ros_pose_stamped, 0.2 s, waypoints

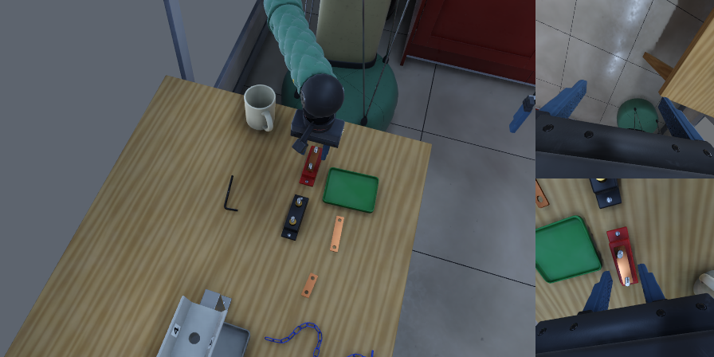R 834 -111 67, 0 1 -100, -18 -98 -1, 40. L 813 356 218, 0 0 -100, 0 -100 0, 110. Camera 1459 -139 1019, -49 -7 -87, -13 99 0
right_pose: {position: {x: 0.8342, y: -0.1108, z: 0.0672}, orientation: {x: -0.996, y: 0.090, z: 0.000, w: 0.003}}
right_gripper: {position: 0.0404}
left_pose: {position: {x: 0.8130, y: 0.3564, z: 0.2183}, orientation: {x: 1.000, y: -0.001, z: -0.001, w: 0.001}}
left_gripper: {position: 0.1100}

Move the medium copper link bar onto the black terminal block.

right_pose: {position: {x: 0.8340, y: -0.1111, z: 0.0519}, orientation: {x: -0.996, y: 0.091, z: 0.001, w: 0.002}}
left_pose: {position: {x: 0.8132, y: 0.3560, z: 0.2183}, orientation: {x: 1.000, y: -0.001, z: -0.001, w: 0.000}}
